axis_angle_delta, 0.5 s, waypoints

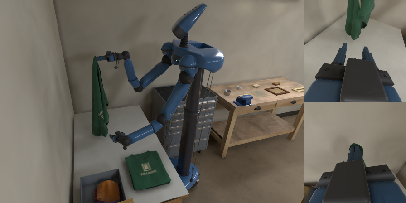R 701 -110 759, 100 0 -8, 0 -100 0, 2. L 630 145 194, 34 -87 -36, -93 -36 0, 50. Base. Camera 674 1450 1206, -23 -85 -48, -97 25 3

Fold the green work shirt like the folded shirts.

right position: -0.1 0.0 0.1; rotation: 0.39 -0.92 0.02 0.2; gripper: 0.3
left position: -0.1 -0.1 -0.1; rotation: 0.54 0.27 -0.80 0.7
base: 0.0 0.0 0.0
